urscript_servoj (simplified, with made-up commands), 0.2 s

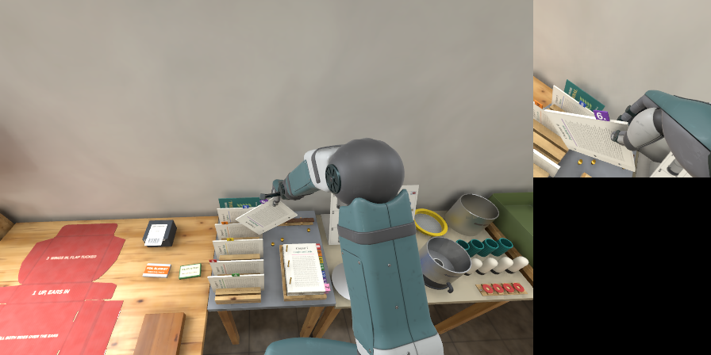R joints -22 37 108 -3 15, 599 241 333, -2 16 -99, 98 17 1, 1, tips 15 38 124, 21 53 125, 5 54 125. Torso joints 873. Base. Camera 21 186 1028, 71 11 -70, 15 -99 0
servoj([-0.3806, 0.6452, 1.8843, -0.0562, 0.2584])
rq_move(253)
set_thumb([0.015, 0.038, 0.124])
set_index([0.021, 0.053, 0.125])
set_middle([0.005, 0.054, 0.125])
set_torso([0.873])
set_base([0.000, 0.000, 0.0000])

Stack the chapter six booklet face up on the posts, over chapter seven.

servoj([-0.3360, 0.5900, 1.9356, -0.0690, 0.3219])
rq_move(255)
set_thumb([0.016, 0.048, 0.121])
set_index([0.020, 0.047, 0.122])
set_middle([0.005, 0.050, 0.124])
set_base([0.000, 0.000, 0.0005])
